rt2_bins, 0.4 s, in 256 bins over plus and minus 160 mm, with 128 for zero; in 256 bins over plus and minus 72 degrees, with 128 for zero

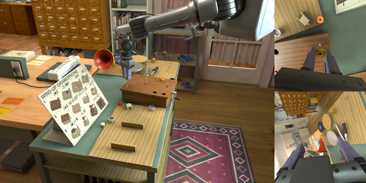R 505 -258 345, 88 -2 -47, -47 -7 -88, 94. L 562 266 164, 0 0 -100, 100 -1 0, 27. Base. Camera -389 1195 798, 60 -64 -49, -73 -68 -1

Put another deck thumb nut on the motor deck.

0 128 128 128 128 128 128 0 128 129 116 129 128 128 255 128 128 128
